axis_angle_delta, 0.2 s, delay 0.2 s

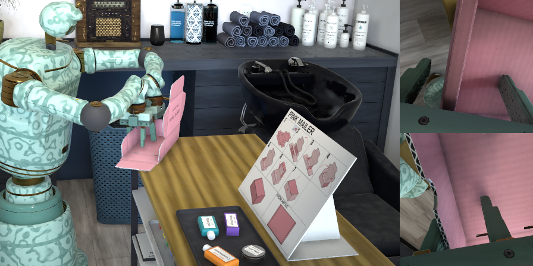R 454 -46 20, 2 -1 -100, 100 -1 2, 37. L 502 83 11, 13 -11 -99, -7 -99 10, 88. Base. Camera 995 -1985 741, -15 94 -32, 98 17 4

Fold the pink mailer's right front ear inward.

right position: 1.3 -1.7 1.1; rotation: 0.82 -0.49 -0.29 5.2; gripper: 6.6
left position: -0.1 0.0 -1.3; rotation: 0.93 0.36 -0.03 1.0; gripper: 8.8
base: 0.0 0.0 0.0
